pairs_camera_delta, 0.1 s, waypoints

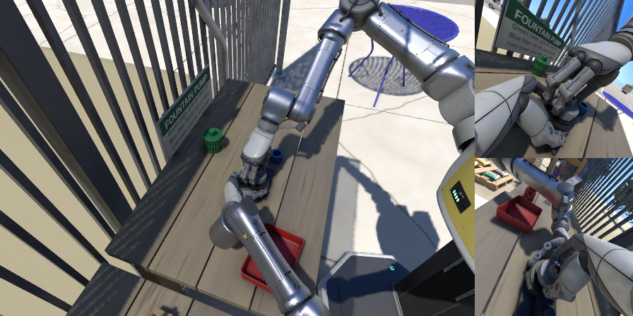R 64 49 846, 1 68 74, -62 58 -52, 50, tips 13 17 134, 26 84 135, 6 83 135, -11 46 60. L 59 78 871, 72 -15 68, 62 58 -53, 70, tips 12 -8 134, 25 -96 139, 7 -93 135, -11 -47 61. Camera 729, -1 -67 -74

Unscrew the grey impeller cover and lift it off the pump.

R: position x=-2 y=-3 z=+0 rotation rx=+0.1 ry=-3.1 rz=-3.6 grip=-14 thumb thumb_x=+3 thumb_y=+36 thumb_z=-9 index index_x=-2 index_y=-20 index_z=-4 middle middle_x=+1 middle_y=-18 middle_z=-5 ring ring_x=+0 ring_y=+0 ring_z=+0 | L: position x=-2 y=+4 z=+4 rotation rx=-0.1 ry=+0.4 rz=-0.2 grip=-15 thumb thumb_x=+3 thumb_y=-39 thumb_z=-7 index index_x=+0 index_y=+7 index_z=+1 middle middle_x=-1 middle_y=+20 middle_z=-3 ring ring_x=+0 ring_y=+0 ring_z=+0
